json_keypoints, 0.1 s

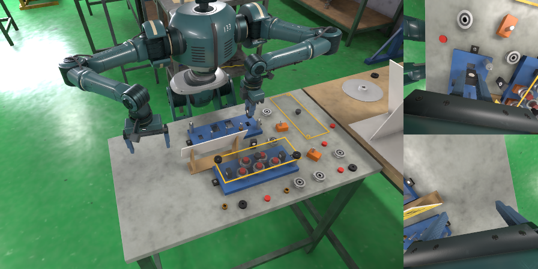R 421 -342 993, 0 2 -100, -17 -98 -2, 110. L 338 76 953, 0 1 -100, 100 0 0, 23. Base. Camera 1042 -352 1656, -66 21 -72, 33 94 -3
{"right": {"points": [420.9, -344.1, 1112.9, 432.5, -278.3, 994.0, 409.9, -406.3, 991.9]}, "left": {"points": [338.1, 74.5, 1072.6, 358.9, 75.8, 952.5, 316.2, 75.6, 952.7]}, "base": [0.0, 0.0, 0.000]}

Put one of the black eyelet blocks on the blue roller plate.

{"right": {"points": [420.7, -344.1, 1113.0, 432.3, -278.2, 994.1, 409.8, -406.2, 992.0]}, "left": {"points": [337.6, 75.2, 1050.8, 353.8, 76.0, 930.8, 320.9, 75.9, 930.9]}, "base": [-0.1, 0.0, 0.000]}
